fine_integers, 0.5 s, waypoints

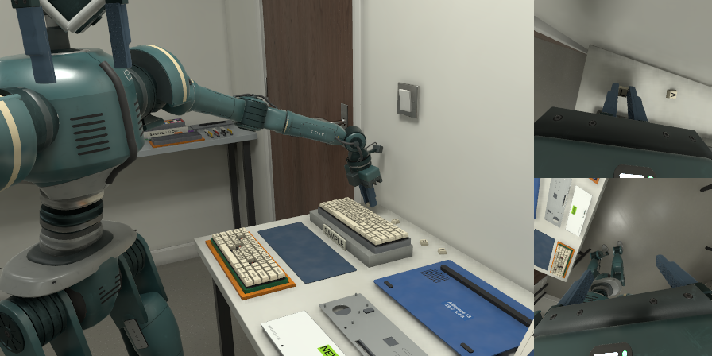R 330 -254 552, 0 0 -100, 0 -100 0, 110. L 426 695 35, 18 21 -96, 77 -63 0, 16. Base. Camera 751 -693 599, -41 86 -32, 91 41 -6
33012,-25373,55150,-31412,-2,3,11000,42574,69532,3549,-27110,-12835,-3821,1643,0,0,0

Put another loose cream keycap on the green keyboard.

32977,-25389,55129,-31411,1,-3,11000,38866,60844,10471,-27210,-12674,-3764,1007,5,-4,0
